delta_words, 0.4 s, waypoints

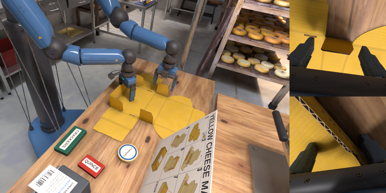R -20 630 774, 2 100 -2, -60 3 80, 93. L 180 576 813, -1 100 1, 92 1 -40, 94. Base. Camera 643, 8 63 77, 99 -13 0

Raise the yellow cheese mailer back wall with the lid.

R right 2 down 12 near 2 tipaway 1 tipleft 1 open 1 L left 7 down 28 away 4 tipaway 0 B500499500
